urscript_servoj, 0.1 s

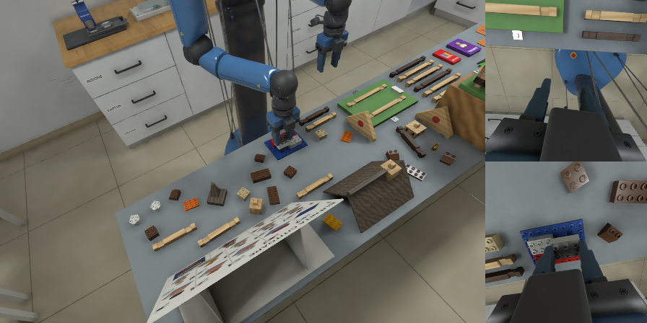R joints -30 -9 103 0 -94 26, 340 -65 68, 0 0 -100, 7 -100 0, 41. L joints -2 -46 139 0 -94 2, 165 213 151, 0 0 -100, 0 -100 0, 50. Torso joints 747. Base. Camera 864 -356 750, -58 15 -80, 39 92 -11
servoj([-0.5264, -0.1522, 1.7893, -0.0020, -1.6385, 0.4524]) # right
rq_move(145) # right
servoj([-0.0281, -0.7979, 2.4315, 0.0012, -1.6345, 0.0299]) # left
rq_move(120) # left
set_torso([0.747])
set_base([0.000, 0.000, 0.0000])

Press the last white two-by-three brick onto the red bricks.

servoj([-0.5264, -0.1530, 1.7895, -0.0021, -1.6372, 0.4525]) # right
rq_move(252) # right
set_base([0.000, 0.000, -0.0001])
